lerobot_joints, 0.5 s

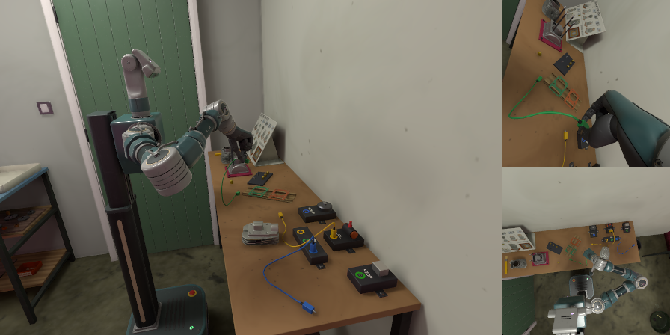R joints 87 71 -65 134 84 -72 6, 430 -156 251, 23 -17 -96, 59 81 0, 2, tips 14 35 124, 16 58 125, 6 45 63, -10 43 56, -22 42 51. Torso joints 707. Base. Camera 292 -1148 581, 15 93 -35, 98 -18 -5
{"j1.pos": 87.0, "j2.pos": 70.9, "j3.pos": -65.0, "j4.pos": 134.1, "j5.pos": 84.1, "j6.pos": -72.3, "j7.pos": 5.6, "grip.pos": 2, "thumb_x.pos": 14.4, "thumb_y.pos": 35.1, "thumb_z.pos": 123.9, "index_x.pos": 16.0, "index_y.pos": 58.0, "index_z.pos": 125.5, "middle_x.pos": 6.5, "middle_y.pos": 45.3, "middle_z.pos": 62.5, "ring_x.pos": -10.4, "ring_y.pos": 43.1, "ring_z.pos": 55.7, "little_x.pos": -21.9, "little_y.pos": 41.8, "little_z.pos": 51.1, "t1.pos": 706.7, "forward.pos": 0.0, "left.pos": 0.0, "turn_left.pos": 0.0}

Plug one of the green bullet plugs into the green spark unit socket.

{"j1.pos": 74.1, "j2.pos": 73.4, "j3.pos": -69.2, "j4.pos": 123.4, "j5.pos": 91.3, "j6.pos": -56.4, "j7.pos": -32.6, "grip.pos": 0, "thumb_x.pos": 17.2, "thumb_y.pos": 55.1, "thumb_z.pos": 116.9, "index_x.pos": 19.8, "index_y.pos": 37.0, "index_z.pos": 116.4, "middle_x.pos": 6.4, "middle_y.pos": 45.3, "middle_z.pos": 62.5, "ring_x.pos": -10.6, "ring_y.pos": 43.4, "ring_z.pos": 55.4, "little_x.pos": -21.3, "little_y.pos": 41.1, "little_z.pos": 51.2, "t1.pos": 706.9, "forward.pos": 0.0, "left.pos": 0.0, "turn_left.pos": 0.0}
